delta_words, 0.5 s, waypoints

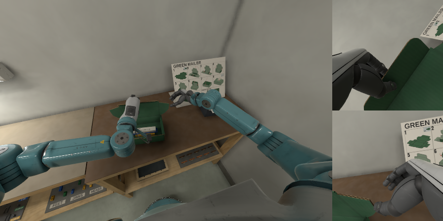R 34 425 469, -77 64 3, 4 0 100, 40, tips 15 19 124, 21 74 126, 4 74 125. L -147 359 383, -21 57 80, -14 79 -60, 0, tips 16 -40 123, 22 -53 126, 5 -50 124. Base. Head -16 47. Camera 586, 0 73 68, 100 0 0

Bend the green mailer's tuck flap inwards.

R down 1 away 1 tipaway 0 close 1t500500500i500500500m500500500 L right 1 down 19 near 2 tipaway 7 tipleft 3t503474487i497523489m500508496 B500500500 E500500
